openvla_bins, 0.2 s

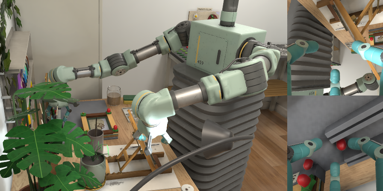R -412 124 1419, -14 91 39, -69 19 -70, 48, tips 0 -32 146, 28 16 147, -28 16 146. L 36 128 994, 9 41 91, -93 37 -8, 61, tips 0 39 147, 33 -19 146, -33 -19 146. Base. Camera 763, 6 -91 -42

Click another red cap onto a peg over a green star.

127 131 129 128 128 128 86 128 128 128 128 128 128 128 128 128 128 128 128 128 128 128 110 128 128 128 128 128 128 128 128 128 128 128 128
